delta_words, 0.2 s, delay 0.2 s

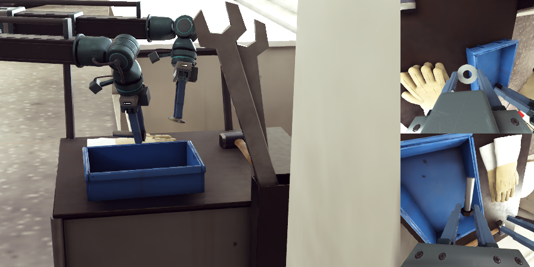R -150 507 1568, 10 92 38, 13 -39 91, 27. L -60 500 1705, -9 89 -44, 15 -43 -89, 43. Camera 1314, 0 31 95, 100 0 0

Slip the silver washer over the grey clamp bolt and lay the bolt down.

R right 3 up 9 near 13 tipaway 9 cw 35 tipleft 13 close 27 L left 9 up 24 near 40 tipnear 12 cw 9 tipright 2 close 10
